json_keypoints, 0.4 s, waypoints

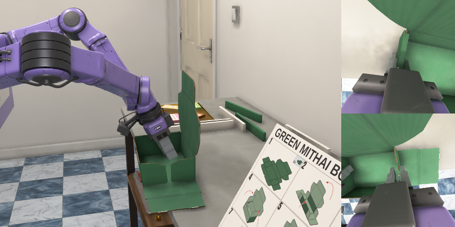R 587 -164 101, 41 6 -91, 3 -100 -5, 16. L 615 74 23, 46 -2 -89, -4 -100 0, 13. Base. Camera 376 -1270 539, 18 94 -27, 98 -20 -3
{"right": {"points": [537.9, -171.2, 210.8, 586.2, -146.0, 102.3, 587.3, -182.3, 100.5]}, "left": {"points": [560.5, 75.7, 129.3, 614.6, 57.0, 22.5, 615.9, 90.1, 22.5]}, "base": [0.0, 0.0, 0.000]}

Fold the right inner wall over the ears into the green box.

{"right": {"points": [508.7, -293.8, 190.1, 541.7, -233.1, 91.0, 544.1, -258.1, 80.2]}, "left": {"points": [561.6, 74.8, 126.4, 617.2, 60.8, 20.3, 618.2, 85.0, 20.3]}, "base": [0.2, 0.0, 0.000]}
